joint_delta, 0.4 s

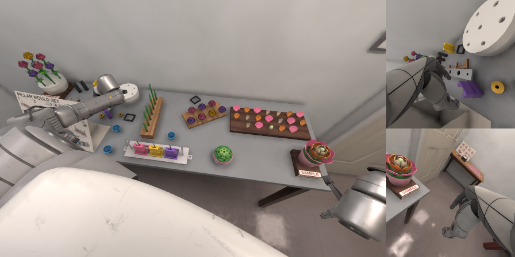R joints 45 73 -72 136 -143 103 -45, 383 -350 201, 0 0 -100, 50 -87 0, 36, tips 13 15 134, 16 86 136, 7 47 80, -11 43 71. L joints 7 61 -25 71 18 -74 65, 424 797 107, -44 24 -87, -48 -88 0, 39, tips 12 -13 134, 16 -89 136, 7 -47 80, -11 -43 71. Torso joints 917. Base. Head 28 56. Camera 117 35 784, 50 26 -83, 47 -88 0

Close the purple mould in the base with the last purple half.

R500500500499500500499500t500499500i500501500m500500500r500500500 L500498499499498502502499t501500500i500500500m500500500r500500500 B500500500
